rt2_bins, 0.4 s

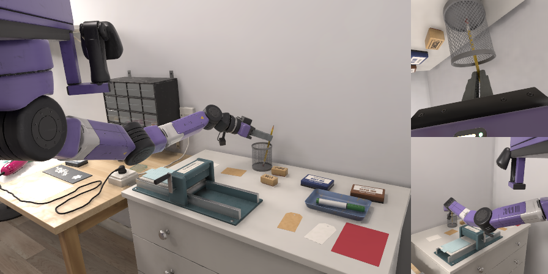R 968 563 128, 90 12 -42, -13 99 0, 6. Camera 575 -590 512, 12 95 -29, 99 -14 -6

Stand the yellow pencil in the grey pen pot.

0 128 128 128 128 128 128 163
